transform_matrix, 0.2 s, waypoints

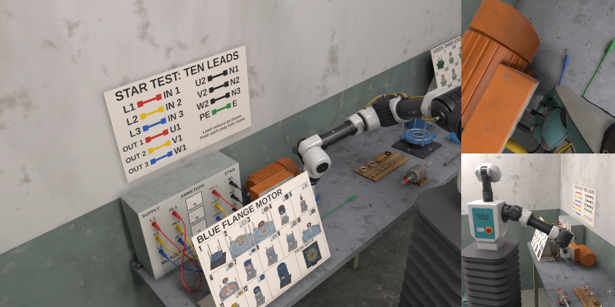R 377 -480 49, 78 3 -62, -58 -34 -74, 0, tips 19 36 106, 19 55 108, 7 45 62, -10 44 55, -22 43 50. Base. Camera 763 639 1004, -15 -84 -52, -97 24 -9
matrix: 0.237 -0.577 0.782 0.377 -0.939 -0.341 0.033 -0.480 0.247 -0.742 -0.623 0.049; gripper: 0.000; thumb: 0.019 0.036 0.106; index: 0.019 0.055 0.108; middle: 0.007 0.045 0.062; ring: -0.010 0.044 0.055; little: -0.022 0.043 0.050
base: 0.000 0.000 0.000

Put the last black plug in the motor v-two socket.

matrix: 0.240 -0.582 0.777 0.377 -0.939 -0.341 0.035 -0.484 0.245 -0.738 -0.629 0.051; thumb: 0.020 0.044 0.102; index: 0.020 0.047 0.104
